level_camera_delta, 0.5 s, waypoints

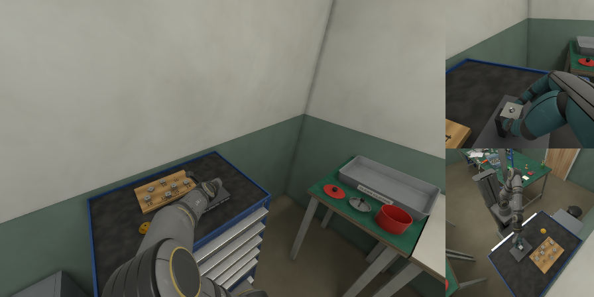R -59 519 538, -41 71 57, 83 3 56, 10, tips 13 24 104, 13 54 105, 6 38 52. Base. Camera 606, 0 53 85, 100 0 0

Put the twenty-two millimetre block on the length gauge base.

R500515500500500500490t503518495i502484494m500500501 B500500500
